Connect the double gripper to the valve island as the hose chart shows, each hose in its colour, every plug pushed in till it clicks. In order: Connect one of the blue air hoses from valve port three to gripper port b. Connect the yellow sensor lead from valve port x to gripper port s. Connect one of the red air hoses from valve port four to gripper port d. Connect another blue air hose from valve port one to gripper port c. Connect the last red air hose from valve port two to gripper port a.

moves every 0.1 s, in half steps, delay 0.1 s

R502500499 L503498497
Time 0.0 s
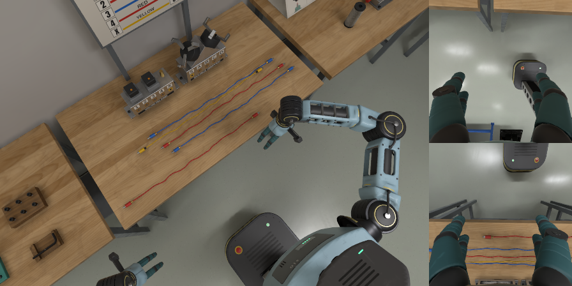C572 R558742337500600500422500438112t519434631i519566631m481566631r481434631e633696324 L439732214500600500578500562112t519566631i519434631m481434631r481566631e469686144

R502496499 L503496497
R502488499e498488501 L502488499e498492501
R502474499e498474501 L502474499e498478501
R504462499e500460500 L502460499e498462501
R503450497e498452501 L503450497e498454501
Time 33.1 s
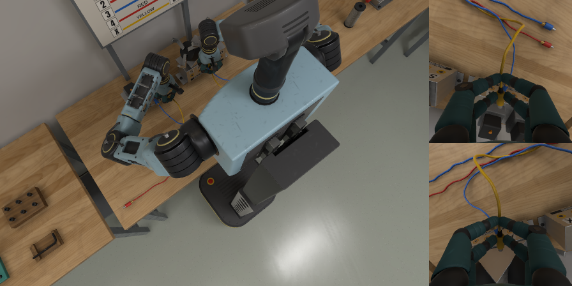C572 R492748412500600501406501467000t519491627i519504625m481511628r481488629e569689421 L451748381499600500443499418000t519507627i519495627m481489629r481512629e426696307

R454584477501466502500 L532582532502538499500
R460584486501470502500e451520479 L522584532503532501500
R466580496501476502500e457516478 L512580530503526501500
R472570505501482504500 L502570527503520501500
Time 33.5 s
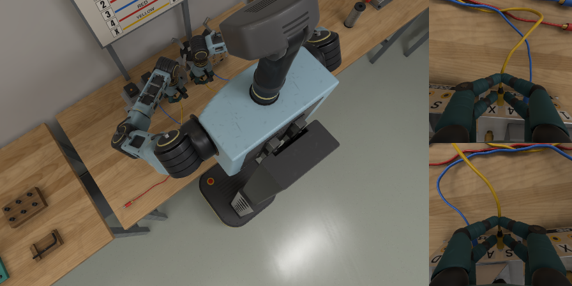C572 R483763409500600501415501447000t519491627i519504625m481511629r481488629e559693417 L456763388499600500426499433000t519506626i519496627m481489629r481512629e432699314

R480554508501488504500 L497552520502514499500
R487538510501494502500 L493536516
R494522507 L495520509
R497510503 L498510505
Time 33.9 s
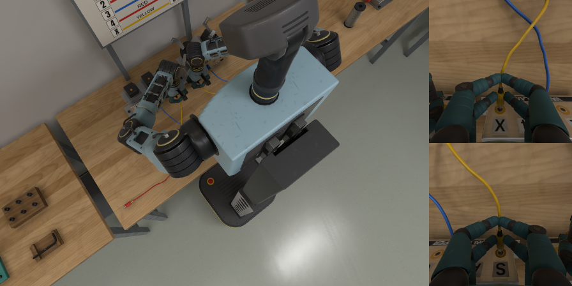C572 R480772410500600501419500442000t519491627i519504625m481511629r481488629e554695413 L455771391499600500420500440000t519506626i519496627m481489629r481512629e436701319

R501502502
hold
hold
hold
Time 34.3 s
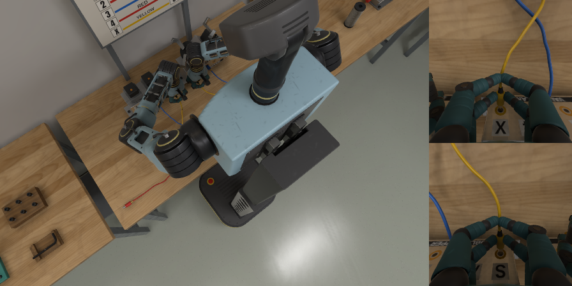C572 R479773411499600501419500441000t519491627i519503625m481511629r481488629e553696413 L455773392499600501420500439000t519506626i519496627m481489629r481512629e437701319

hold
hold
L499498498
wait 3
R498498501503506501500 L499498503500498500500
R493498505503510503500 L496498506500496500500
R491498510503510503500 L492498512500496500500
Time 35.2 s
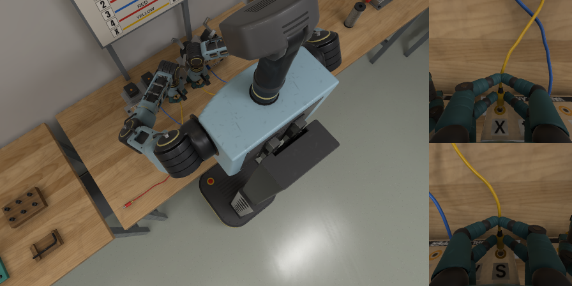C572 R479773411499600501419500442000t519491627i519503625m481511629r481488629e553696413 L455773392499600501420500439000t519506626i519496627m481489629r481512629e437701319

R490498513 L491498514t499474482
R490498513 L491498514
R490500513t499527481i500466468m500464467r500537466 L488498513
R490500513 L486498514
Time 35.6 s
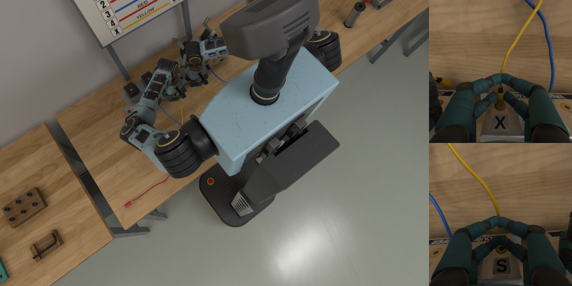C572 R477773413498600503416500446000t519492627i519502625m481504626r481495626e551695413 L453773395500600501422500438000t519506627i519496627m481489629r481512629e438700321

R491500514r500538466 L485498517
R490500513 L485500517
R491502510m500464466r500538465 L487500516
hold
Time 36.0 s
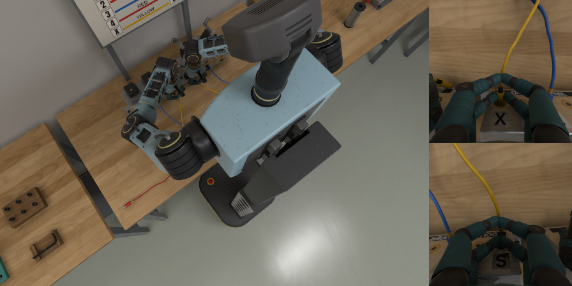C572 R476773415498600503416500446000t519492627i519502625m481504626r481495627e549695412 L452773396500600500422500438000t519506627i519496627m481489629r481512629e438700323

R499500503
R505500496 L495500504
R511502489 L501498497
R511502489 L502500495
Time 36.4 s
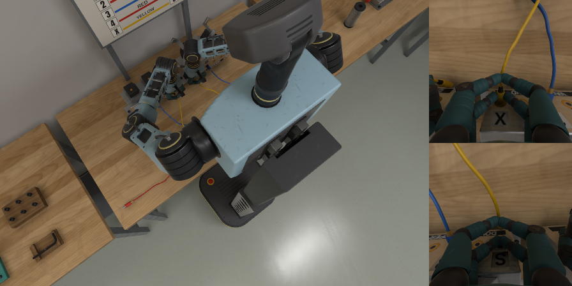C572 R475772415498600503416500446000t519492627i519502625m481504626r481495627e549695412 L452773396500600500422500438000t519506627i519496627m481489629r481512629e439700324

hold
hold
hold
hold
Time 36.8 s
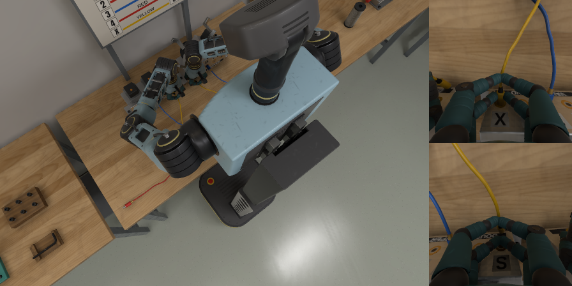C572 R476773414498600503416500446000t519492627i519502625m481504626r481495627e551695412 L452773396500600501422500438000t519506627i519496627m481489629r481512629e438700322

R500498500
Rt499522486i500472477m500469475r500532474
Rt499506498i500492496m500490495r500511494
Rt499490503i500514505m500512504r500489503
